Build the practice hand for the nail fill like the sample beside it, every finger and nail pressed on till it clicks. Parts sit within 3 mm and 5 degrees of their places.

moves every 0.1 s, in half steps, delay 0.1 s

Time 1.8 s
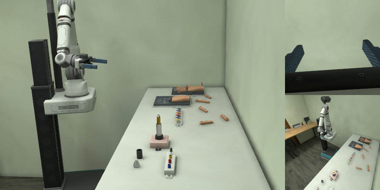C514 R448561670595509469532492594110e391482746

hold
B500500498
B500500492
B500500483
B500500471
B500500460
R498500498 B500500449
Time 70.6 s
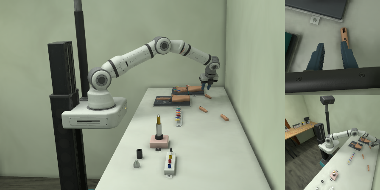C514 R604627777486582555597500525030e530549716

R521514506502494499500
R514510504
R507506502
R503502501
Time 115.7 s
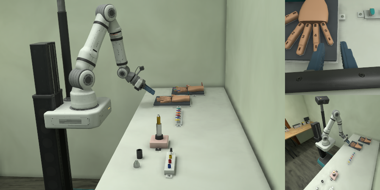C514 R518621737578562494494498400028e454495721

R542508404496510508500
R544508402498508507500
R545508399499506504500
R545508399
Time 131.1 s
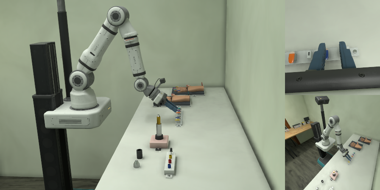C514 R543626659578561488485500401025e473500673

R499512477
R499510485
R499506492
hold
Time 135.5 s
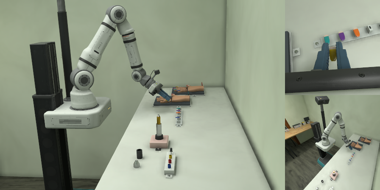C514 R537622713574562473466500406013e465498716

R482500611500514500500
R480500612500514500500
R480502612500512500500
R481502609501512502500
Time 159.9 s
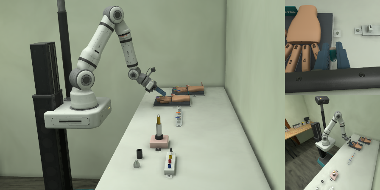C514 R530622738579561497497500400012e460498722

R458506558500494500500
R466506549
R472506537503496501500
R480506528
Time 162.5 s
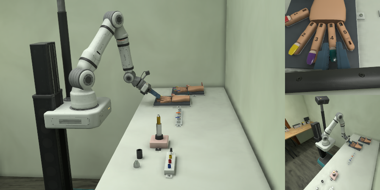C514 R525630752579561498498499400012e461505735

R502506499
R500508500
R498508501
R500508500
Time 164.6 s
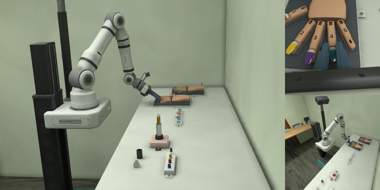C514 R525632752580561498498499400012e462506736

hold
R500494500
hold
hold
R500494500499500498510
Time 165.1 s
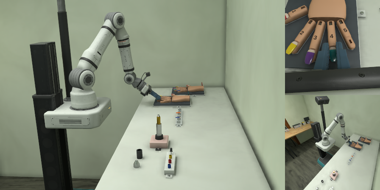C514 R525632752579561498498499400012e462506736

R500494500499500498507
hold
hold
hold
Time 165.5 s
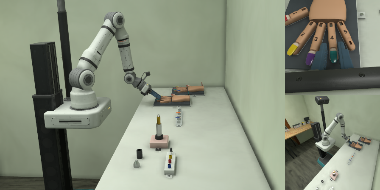C514 R525631752579561498498499400019e462506735

hold
hold
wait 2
R498494501
R499484498
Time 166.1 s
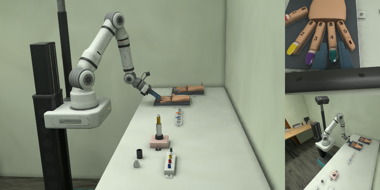C514 R525631752579561498498499400019e461506735

R503476489
R505472475500502500503
R508476461
R510480448
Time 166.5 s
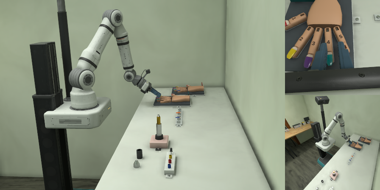C514 R526626748579561497497499400022e460501730

R516486432500502500500
R518490420500504500500
R520492412500504500500
R521494403501504502500
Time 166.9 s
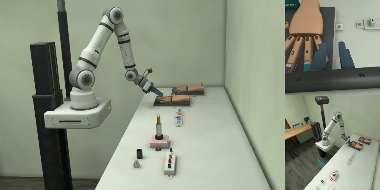C514 R530624732579561496496499400022e462498720

R523496396501506502500
R523496396500506500500
R523500396500506500500
R524500393501506502500
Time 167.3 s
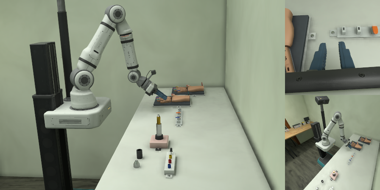C514 R534623711578562494492500400022e467497707

R524500393501506502500
R522502394498506501500
R520504399499506498500
R520506405
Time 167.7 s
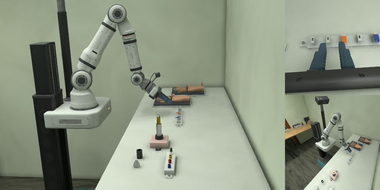C514 R539624690578562491488500401022e470497693

R518508414499504498500
R517508423
R513510437500504500500
R512512446
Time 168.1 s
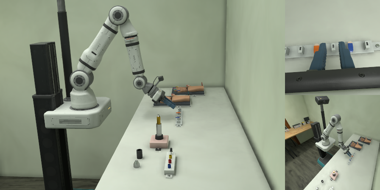C514 R543625674578562489486500401022e473499682

R509514457
R506512467
R504508480
R503506489
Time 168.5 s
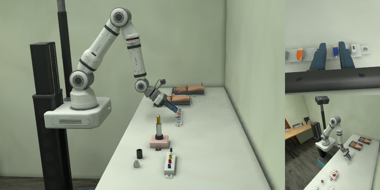C514 R544628666578562489486500401022e476501677

R503504495
R501502497
hold
hold
R504508499
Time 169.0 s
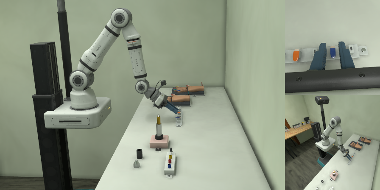C514 R545629666578562489486500401022e477502676

R508514499
R511520501
R511520501500498500500
R510518499
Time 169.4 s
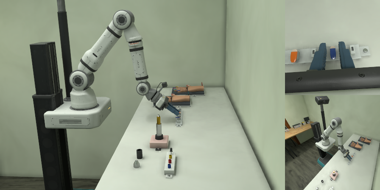C514 R546632666578562489486500401022e480505676

R510516499
R506512500
R504508501
hold
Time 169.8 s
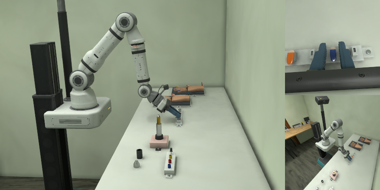C514 R548635666578562489486500401022e483507675

R500500500
R498500501500500500478
hold
hold
R500498500
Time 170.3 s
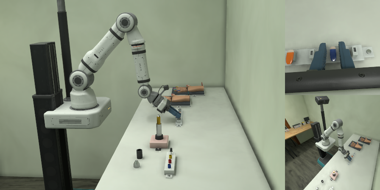C514 R548635666578562490486500401021e483508675

hold
hold
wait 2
R500492500
R500482500
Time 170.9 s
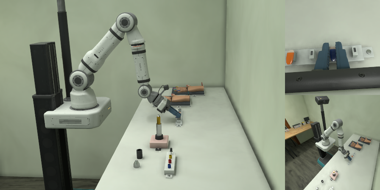C514 R548635666578562490486500401011e483507675

R497470505
R496464514500498500500
R492462532500496500500
R486464547500492500500
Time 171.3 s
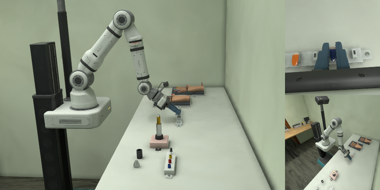C514 R548629667578562490487500401011e477502678

R481472563500490500500
R477478577500488500500
R473484593500486500500
R472488600501484502500
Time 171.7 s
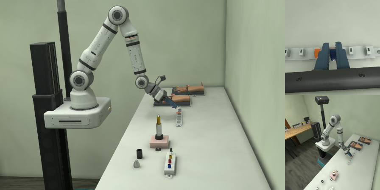C514 R543623681579562496494500400011e471497686

R471494604499482504500
R470498607500480506500
R470498609499480509500
R470500607499482509500
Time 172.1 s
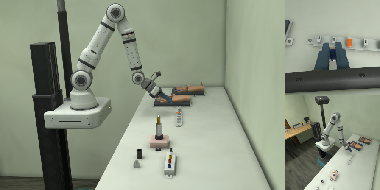C514 R537622703576564505507499400011e466495697

R471500604499482504500
R472502600501484502500
R475502590501486497500
R477504579503486495500
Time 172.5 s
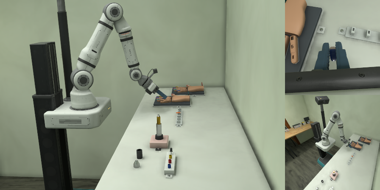C514 R531622724573567513518499402011e462494707

R480504568504488492500
R483504558504490492500
R485506545503494495500
R488506533501496497500
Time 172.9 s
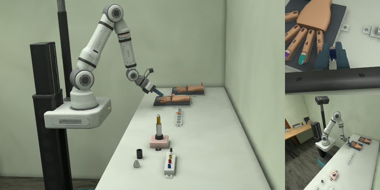C514 R528623736575563519525500403011e462496713

R492504521501498497500
R494504515502498499500
hold
R499502504
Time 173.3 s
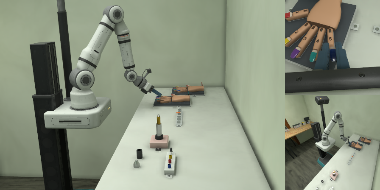C514 R526624741576562522528500404011e463497717

hold
hold
hold
R505504503499500498500
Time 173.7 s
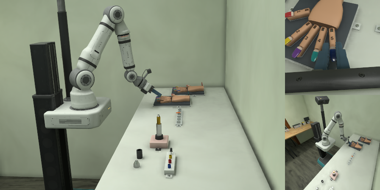C514 R526624742576562522528500404011e463498717

R510508505
R515512506
R516514503500502500500
R511516503
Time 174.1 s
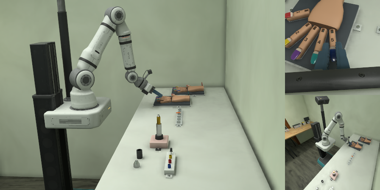C514 R528626743576561522528500404011e466500719

R509516503
R505512503499500498500
R503510501
R501508502
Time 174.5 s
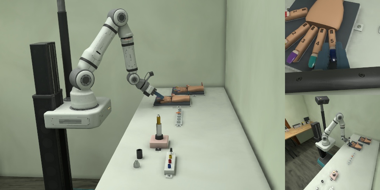C514 R529629743577561521527499404011e469503721

R500508500
R502506499
R503506501
R503506501
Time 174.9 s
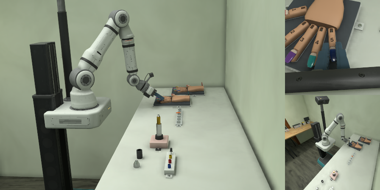C514 R530631743577561521527499404011e470504722

R500508500
R500508500
R500508500
R500510500
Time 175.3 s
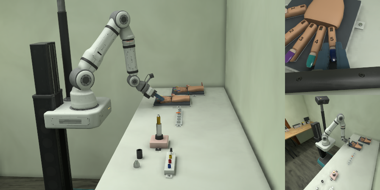C514 R530632743577560521527499404011e471505723

R500514500
R500518500
R500522500
R500524500
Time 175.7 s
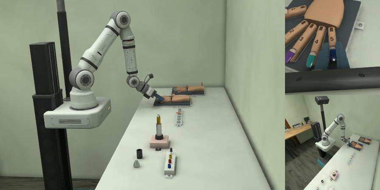C514 R530632743578559521527500404011e472506723

R500524500
R502524499
R502526499
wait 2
R502522499
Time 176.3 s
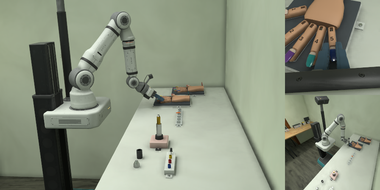C514 R530632743579558522527500404011e472506723

R502520499
R502516499
R502510499
R500506500
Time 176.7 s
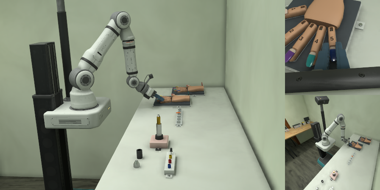C514 R530632743578559521527500404011e471506723

R500502500
R500500500
R500498500
R500496500
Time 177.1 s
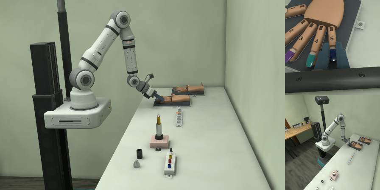C514 R530632743577561521527499404011e471505722

hold
hold
R500496500500500500510
R500496500500500500507
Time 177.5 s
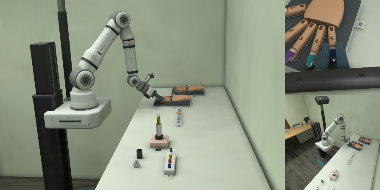C514 R530632743576561521527499404013e471505722

hold
hold
hold
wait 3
R500492500
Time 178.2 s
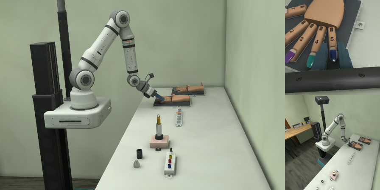C514 R530632743576561521527499404018e470504722

R500482500
R499470498502502499500
R499462498500502500540
R501450497500504500540
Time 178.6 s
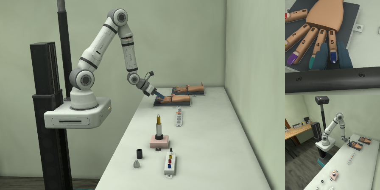C514 R530626743577561520526500403021e466500719

R502442493500508500540
R504432486500510500540
R507426477500512500500
R514424458502516499500
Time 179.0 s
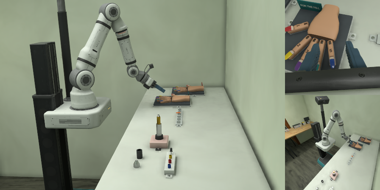C514 R531613740578561515519500402057e454492712

R518432439502518499500
R523454423500518500500
R527478415498518501500
R528496417498518501500
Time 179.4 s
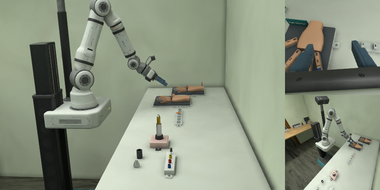C514 R535603726579561506507500400070e447487702

R524502427498514501500
R519504437500510500500
R516504446499508498500
R513508456499506498500
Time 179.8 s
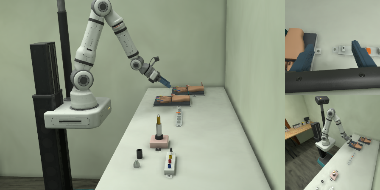C514 R540603713579561499499500400070e449487698

R508508468500504500500
R506508479
R505506488500502500500
R502504493
